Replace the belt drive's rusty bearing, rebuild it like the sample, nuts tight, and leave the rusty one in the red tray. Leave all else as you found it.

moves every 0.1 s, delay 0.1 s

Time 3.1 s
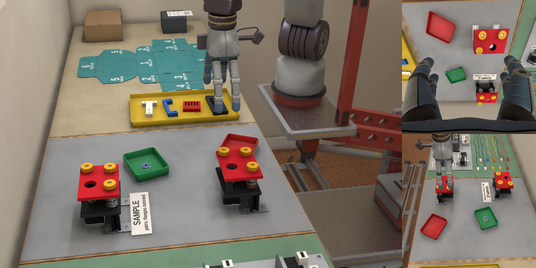C530 R508609499500600499515499401126t518426647i518574647m482574647r482426647e556517576

hold
B500495500
B500486500
B500478500
B500480500
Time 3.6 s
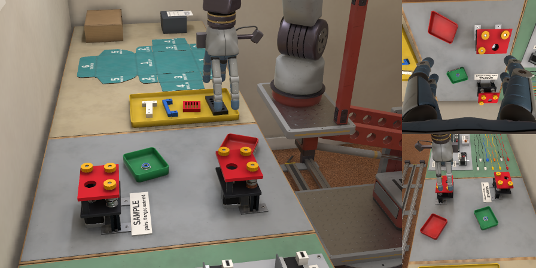C530 R508609503500600499515499401126t518426647i518574647m482574647r482426647e556517578

hold
hold
hold
hold
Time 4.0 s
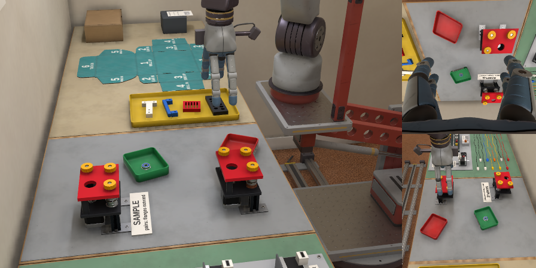C530 R507609507500600499515499401126t518426647i518574647m482574647r482426647e555517583

hold
hold
R502501496t500503500i500498500m500498500r500502500
R504502490501500500500t500506500i500494500m500494500r500506500
R507503481t500509500i500491500m500491500r500509500
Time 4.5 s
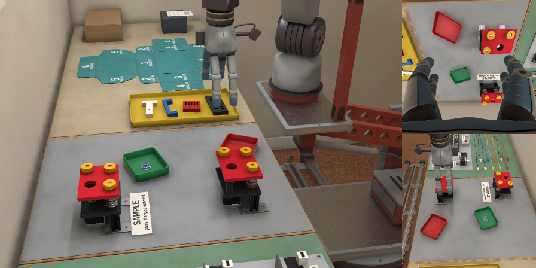C530 R508609505500600499515499401126t518428647i518572647m482572647r482428647e555517582

R509504473t500510500i500490500m500490500r500510500
R513506464t500509500i500489500m500489500r500511500
R515508459t500507500i500489500m500489500r500511500
R514507461t500505500i500489500m500489500r500511500
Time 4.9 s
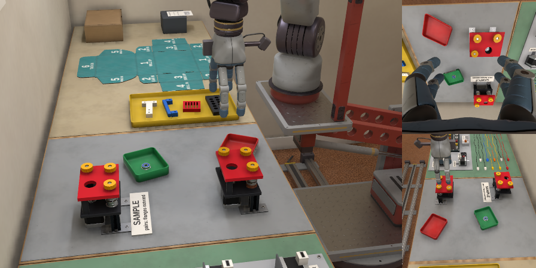C530 R511611495500600500515500401107t518439647i518561647m482561647r482439647e554520574

R511505468t500505500i500489500m500489500r500511500
R508504478t500506500i500489500m500489500r500511500
R505503487t500507500i500489500m500489500r500511500
R503501494t500508500i500491500m500491500r500509500
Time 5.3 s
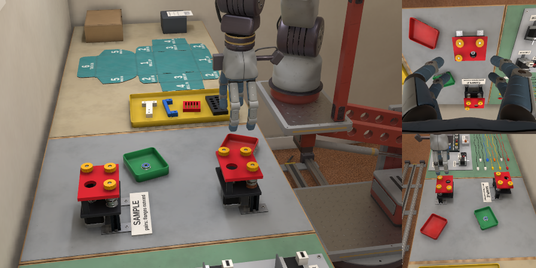C530 R517613481500600500515500401084t518447647i518547647m482547647r482453647e553525564

Rt500509500i500496500m500496500r500504500
Rt500509500i500497500m500497500r500503500
Rt500498500
Rt500510499i500478496m500478496r500522496
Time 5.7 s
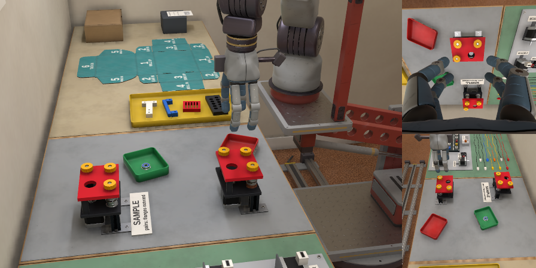C530 R517613480500600500515500401067t518457647i518540647m482540647r482460647e553526563

Rt500501500i500499500m500499500r500501500
Rt500504500i500503500m500503500r500497500
Rt500502500i500508501m500508501r500492501
Rt500501500i500505500m500505500r500495500
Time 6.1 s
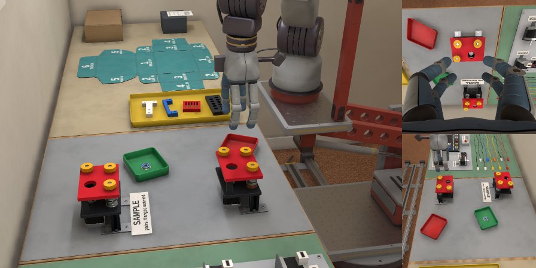C530 R517613480500600500515500401060t518460647i518536647m482536647r482464647e553526563

hold
R499500500t500502500i500498500m500498500r500502500
R497500503500504500500t500505500i500494500m500494500r500506500
R493500507500510500500t500509500i500490500m500490500r500510500
R488500514500523500500t500511500i500489500m500489500r500511500
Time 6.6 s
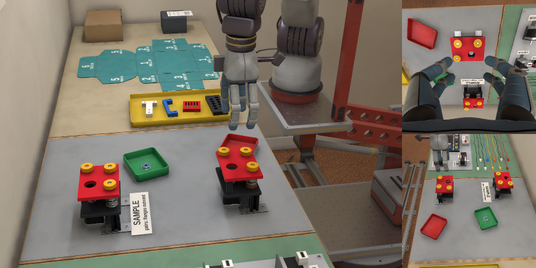C530 R516613480500600500513500401057t518463647i518536647m482536647r482464647e553526563

R485500519500535500500t500505499i500493499m500493499r500507499
R485504521500542500500t500521493i500471490m500471490r500529490
R488509519500545500500t500502500i500499500m500499500r500501500
R493513516501547501500t500505499i500493499m500493499r500507499
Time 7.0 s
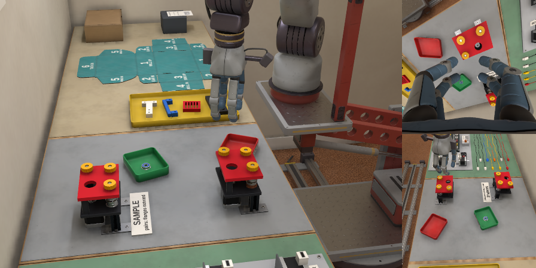C530 R511614487500600500468500405031t518475645i518522645m482522645r482478645e551524568

R498516512501547501500t500493503i500511504m500511504r500489504
R501519509500547501500i500506502m500506502r500494502
R502519507500547500500
R504520505500547500500
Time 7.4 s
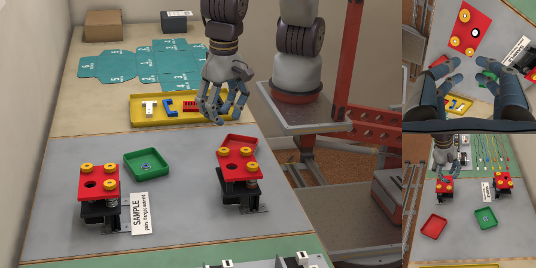C530 R509621493500600500415500447029t518477646i518522646m482522646r482478646e551523570

R505522503500546501500
R506523501500544501500
R505523500500540500500
R504518500500529500500
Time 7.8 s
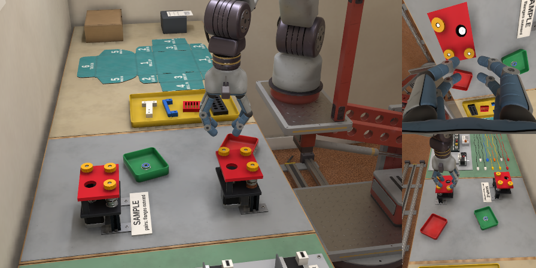C530 R511630494500600500401500511033t518476646i518524646m482524646r482476646e550524568

R503512500500517500500
R501505499500507500500
R500502500500502500500
R500500500
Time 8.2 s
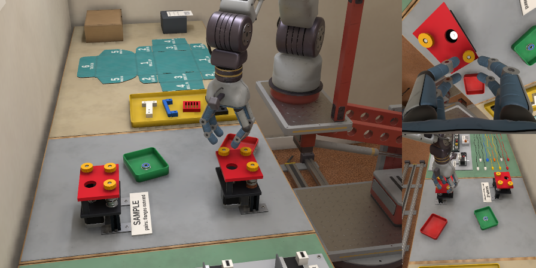C530 R512636494500600500408500540033t518476646i518524646m482524646r482476646e550525566

hold
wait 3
R500501500
R500503500
R500505500
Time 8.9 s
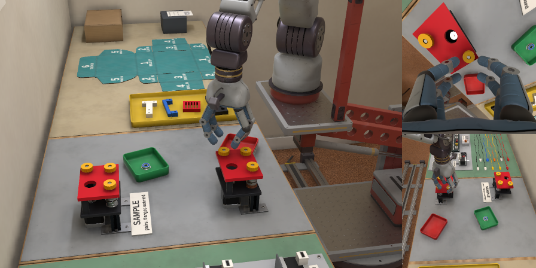C530 R512636494500600500408500540033t518476646i518524646m482524646r482476646e550525566

R500505500
R500505500
R500505500
R500505500
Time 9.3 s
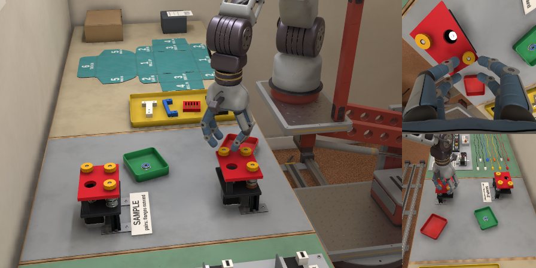C530 R512638494500600500408500540033t518476646i518524646m482524646r482476646e549526565

R500504500
R500504500
R500503500
R500503500
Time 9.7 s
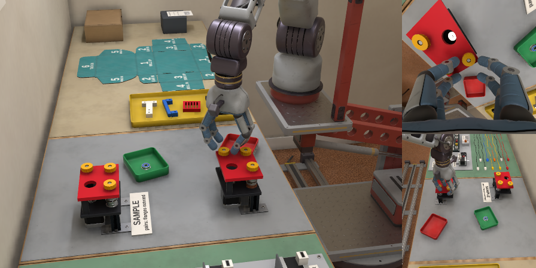C530 R512640494500600500408500540033t518476646i518524646m482524646r482476646e549526564

R500504500
R500504500
R500503500
R500503500
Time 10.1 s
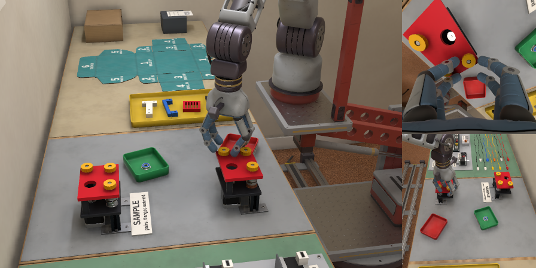C530 R512641494500600500408500540033t518476646i518524646m482524646r482476646e549527564

R500504500
R500500500
hold
Rr500499501
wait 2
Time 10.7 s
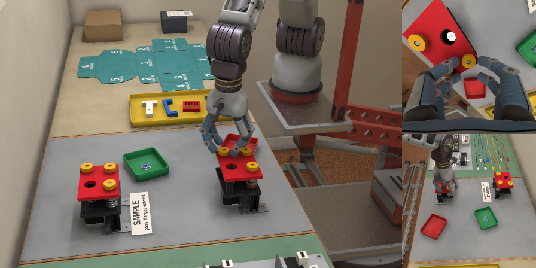C530 R512641494500600500408500540033t518475646i518524646m482524646r482476647e549527564

Rr500499500
Rt500501500i500498500m500498500r500502500
R500500500t500505500i500495500m500495500r500505500
R500499500t500508500i500491500m500491500
Rt500504500i500501500m500495500r500505500
Ri500501500m500495500r500505500
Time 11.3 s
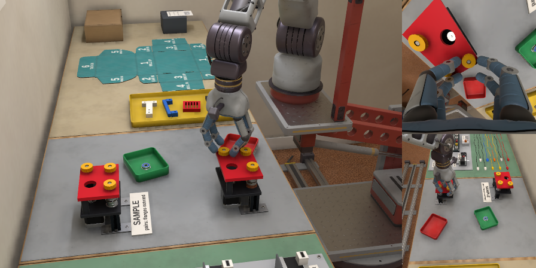C530 R512641494500600500408500540027t518480646i518522647m482520647r482479647e549527564

Rt500499500m500497500r500505500
Rt500511496i500482494m500485494r500515494
Rt500529485i500457477m500463477r500537477
Rt500542471i500445455m500451456r500549456
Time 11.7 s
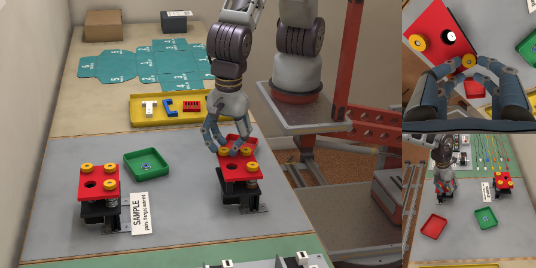C530 R512641494500600500408500540024t518481646i518520646m482513646r482486646e549527564

R500500500500499500500t500543468i500444451m500457458r500543459
R499499500500494500500t500543469m500458460r500542461
R498499501500488500500m500458462
R497499501500482500500t500542470
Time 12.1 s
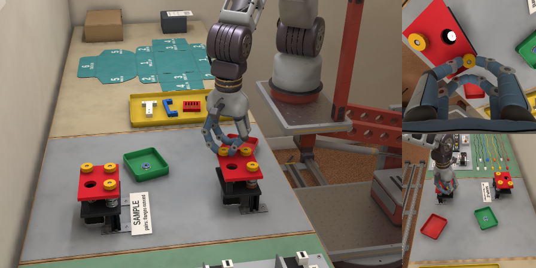C530 R512641494500600500407500537018t519484645i518518645m482504640r482495641e549527564

R496499501500477500500
R495499500499470500500
R494499500499461499500
R492499498500451499500
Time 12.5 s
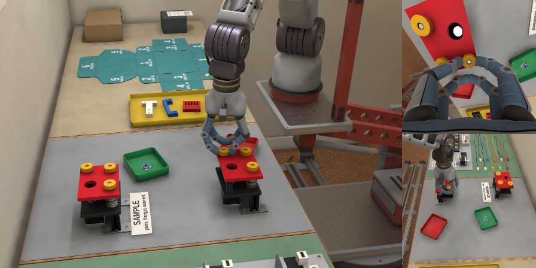C530 R511641494500600500400500504018t519484645i518518645m482504641r482495641e548527564

R492499497500446499500
R493499496499450500500
R495499496499460500500
R497499497500478500500
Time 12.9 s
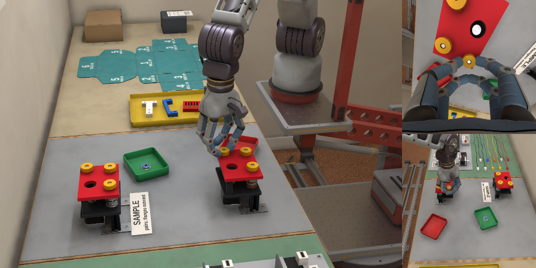C530 R508641493500600500423500437018t519484645i518518645m482504641r482495641e546528563

hold
R500499499500499499500
hold
hold
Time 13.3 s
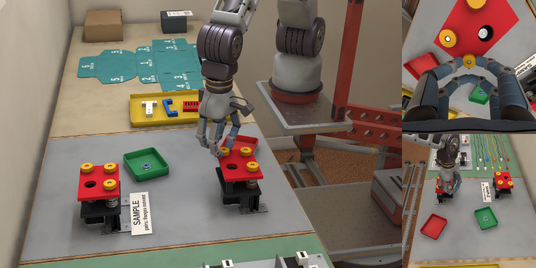C530 R507641493500600500437500422018t519484645i518517645m482504641r482495641e546528562

R500499500500500500500t500532481i500455470m500467475r500533475
R500499499500499500500t500510497i500484495m500489495r500511495
R500499499500499500500t500499500i500499500m500499500r500501500
Ri500501500m500500499r500500499
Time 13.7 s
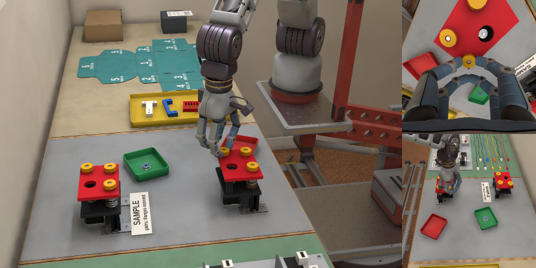C530 R507641493500600500438500422019t519483645i518518646m482504641r482495641e546528562

Rt500500499m500500499r500500499
R501500501500503500500i500500499m500500499
R503499501500516500500t500499500i500502500m500501500r500499500
R505497501500532500500t500499500
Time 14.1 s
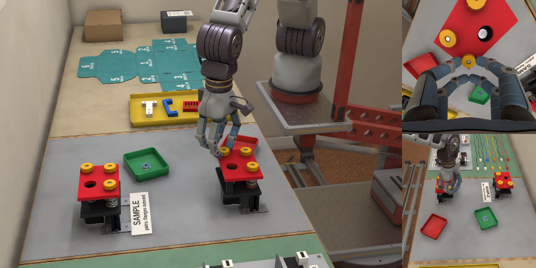C530 R507641493500600500435500424024t519480645i518520646m482506642r482492642e546528562

R507497499501546500500t500499500i500501500
R508496497501555500500t500500499
R506497494500559501500t500499500m500506502r500494502
R503497493500560501500t500499501i500500501m500508505r500492505
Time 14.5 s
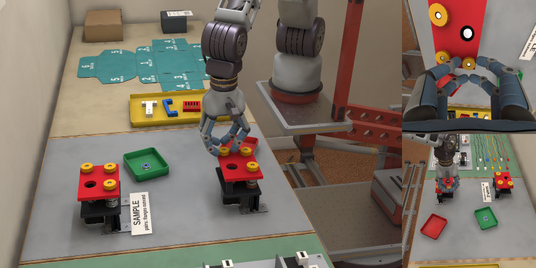C530 R510639492500600500401500483026t519479645i518521646m482507642r482491642e547528563

R501499494500559501500t500502502i500496501r500495505
R500500497500559501500r500498503
R500501499500559501500t500504500i500495500m500501501
R500502500500560500500t500501500i500498500m500499500r500501500
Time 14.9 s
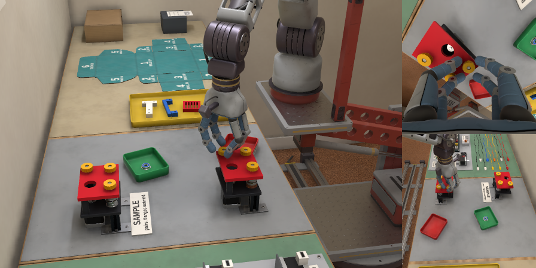C530 R510639490500600500424500565022t519481647i518518647m482515646r482485647e548528562

R500503500500560500500t500506498i500492497m500492497r500508497
R500504500500558501500t500502500i500498500m500499500r500502500
R500504500500550501500t500504500i500496500m500497500r500504500
R500503500500539500500t500503501i500498501m500498501r500502501
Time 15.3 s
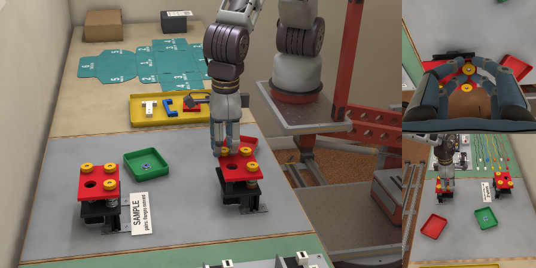C530 R510640490500600500498500600013t519485646i518513646m482511645r482489646e548529561

R500502500500523500500t500504500i500496500r500504500
Rt500505500i500495500m500496500r500504500
Rt500505500i500495500m500496500r500504500
Rt500505500i500495500m500496500r500504500
